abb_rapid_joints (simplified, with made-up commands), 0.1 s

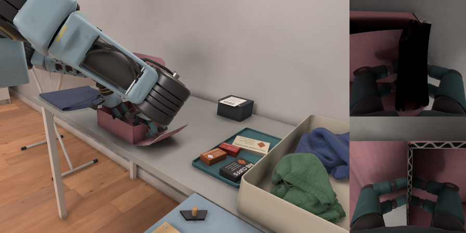R joints 49 30 -72 94 48 -83 -31, 467 -101 8, 13 0 -99, -1 100 0, 0, tips 19 -5 109, 19 8 109, -19 6 107, -19 -7 107. L joints 45 33 -72 98 38 -77 -27, 480 108 -1, 29 -1 -96, -1 100 -2, 5, tips 19 12 108, 19 -9 105, -19 -10 108, -19 12 108. Torso joints 708. Base. Camera -69 -676 404, 70 61 -38, 67 -74 5
T_ROB_R: MoveAbsJ [48.5,29.9,-72.2,93.7,48.2,-83.3,-31.0], v10, fine, tool0;
T_ROB_R: g_MoveTo 0.0;
T_ROB_R: Set_thumb [18.6,-5.3,109.4];
T_ROB_R: Set_index [18.6,8.5,109.4];
T_ROB_R: Set_middle [-18.6,6.4,107.3];
T_ROB_R: Set_ring [-18.6,-7.5,106.8];
T_ROB_L: MoveAbsJ [44.7,32.9,-72.3,97.7,37.7,-77.0,-26.7], v10, fine, tool0;
T_ROB_L: g_MoveTo 4.9;
T_ROB_L: Set_thumb [18.6,11.9,107.9];
T_ROB_L: Set_index [18.6,-9.2,105.4];
T_ROB_L: Set_middle [-18.6,-10.3,108.1];
T_ROB_L: Set_ring [-18.6,11.7,108.3];
Set_torso [707.6];
Set_base [0.0,0.0,0.0];

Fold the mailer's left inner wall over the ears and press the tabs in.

T_ROB_R: MoveAbsJ [48.7,29.6,-72.2,93.1,48.4,-83.3,-31.3], v30, fine, tool0;
T_ROB_R: Set_thumb [18.6,-2.3,107.4];
T_ROB_R: Set_index [18.6,4.5,106.4];
T_ROB_R: Set_middle [-18.6,3.4,105.3];
T_ROB_R: Set_ring [-18.6,-3.4,104.7];
T_ROB_L: MoveAbsJ [43.5,33.0,-73.6,97.4,33.2,-74.6,-24.7], v60, fine, tool0;
T_ROB_L: g_MoveTo 0.0;
T_ROB_L: Set_thumb [18.6,5.9,103.9];
T_ROB_L: Set_index [18.6,-3.2,102.4];
T_ROB_L: Set_middle [-18.6,-3.3,102.1];
T_ROB_L: Set_ring [-18.6,3.7,102.3];
Set_torso [706.3];
